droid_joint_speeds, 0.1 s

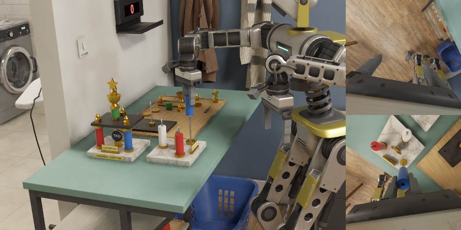R joints 84 36 -79 104 -93 98 52, 429 -126 198, 0 0 -100, 27 -96 0, 29. L joints 124 88 -114 128 97 -98 40, 308 350 229, 0 0 -100, 0 -100 0, 110. Torso joints 414. Base. Camera 937 1616 793, -23 -91 -34, -96 26 -5

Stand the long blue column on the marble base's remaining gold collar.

[-0.07, 0.01, -0.05, 0.01, -0.08, -0.07, -0.01, 1.00, 0.00, 0.00, 0.00, 0.00, 0.00, 0.00, 0.00, 0.00, 0.000, 0.000, 0.000, 0.00]
